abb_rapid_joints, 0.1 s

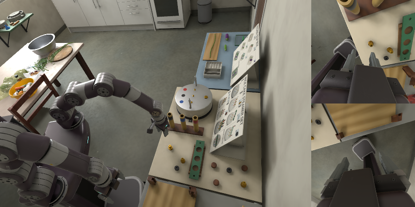R joints 1 12 8 136 0 25 24, 324 -192 286, 0 0 -100, -43 -90 0, 94. L joints -5 55 11 78 0 37 48, 532 149 150, -2 1 -100, 67 -74 -2, 42. Torso joints 824. Base. Camera 660 -481 1116, -12 66 -74, 98 -5 -21
T_ROB_R: MoveAbsJ [0.7,11.6,7.8,135.9,0.3,24.6,24.4], vmax, fine, tool0;
T_ROB_R: g_MoveTo 94.0;
T_ROB_L: MoveAbsJ [-4.9,54.5,11.5,77.7,-0.3,37.4,47.5], vmax, fine, tool0;
T_ROB_L: g_MoveTo 42.4;
Set_torso [824.2];
Set_base [0.0,0.0,0.0];

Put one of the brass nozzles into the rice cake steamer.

T_ROB_R: MoveAbsJ [0.6,11.6,7.8,136.0,0.0,24.6,24.8], vmax, fine, tool0;
T_ROB_L: MoveAbsJ [-7.4,62.9,10.8,70.1,0.3,36.3,58.5], vmax, fine, tool0;
